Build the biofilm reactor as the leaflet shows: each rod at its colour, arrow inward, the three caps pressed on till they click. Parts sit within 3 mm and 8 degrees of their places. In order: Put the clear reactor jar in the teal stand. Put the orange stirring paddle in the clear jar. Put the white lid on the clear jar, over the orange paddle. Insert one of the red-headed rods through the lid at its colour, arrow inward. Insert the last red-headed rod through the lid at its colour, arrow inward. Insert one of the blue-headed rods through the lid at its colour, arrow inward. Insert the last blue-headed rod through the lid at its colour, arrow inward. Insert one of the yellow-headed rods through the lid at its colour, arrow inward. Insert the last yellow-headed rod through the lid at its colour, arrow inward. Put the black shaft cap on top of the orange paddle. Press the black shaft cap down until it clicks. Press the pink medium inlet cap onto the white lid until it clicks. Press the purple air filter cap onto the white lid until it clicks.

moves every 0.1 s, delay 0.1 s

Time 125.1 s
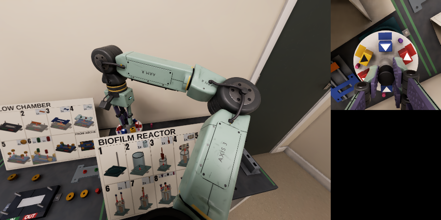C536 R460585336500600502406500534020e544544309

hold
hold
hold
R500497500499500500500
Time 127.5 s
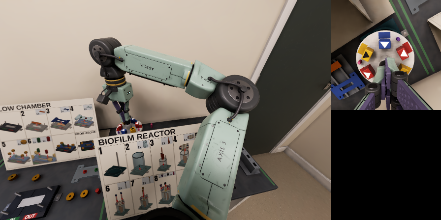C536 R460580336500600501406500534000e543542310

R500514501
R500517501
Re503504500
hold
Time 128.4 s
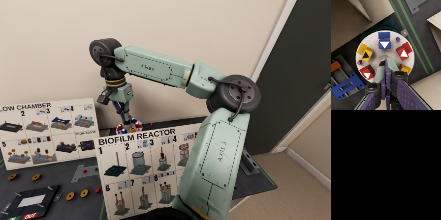C536 R460580336500600501406500534000e543542310

R500502501
R500501500
R500500500
R500495500
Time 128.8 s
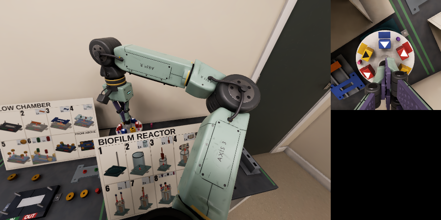C536 R460580336500600500406500534000e543542309

R500489501500499500500
R503486506500498501500
R506487514501495501500
R511493525502492501500
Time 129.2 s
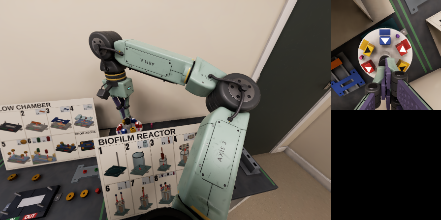C536 R461576338499600500405499532000e542541309

R514500534502489501527
R519509544503486502500
R522516551505483502500
R524520553505482502500e508522507
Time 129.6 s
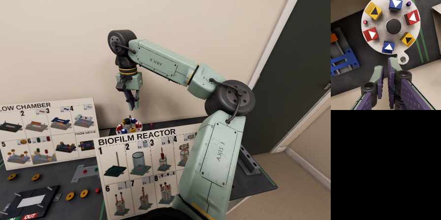C536 R467577354496600504401496514010e544546311

R523522553505481502500e506521507
R519520545505484501500
R516517537505487501500
R511511525504491501500
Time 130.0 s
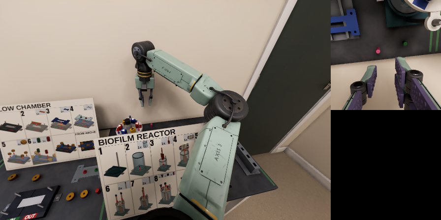C536 R476585375492599508401493488027e545556315

R507506515503495500500
R503503507502497500500
hold
hold
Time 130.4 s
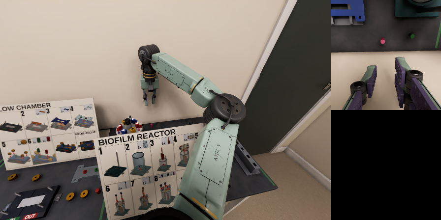C536 R479588380491599511402493481027e546559316

R500500500
hold
Re500487495
Re500474489
Re499468486
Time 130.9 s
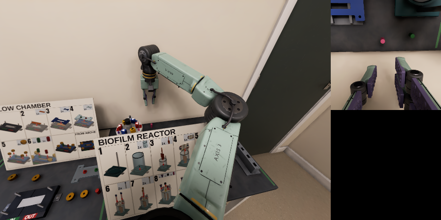C536 R479588380491599511402493481027e546557315

Re497469486
Re494469486
Re492471486
Re492476488
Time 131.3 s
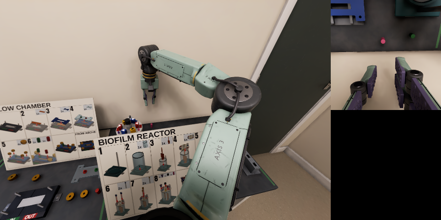C536 R479588380491599511402493481027e545543309

hold
hold
hold
R500506500
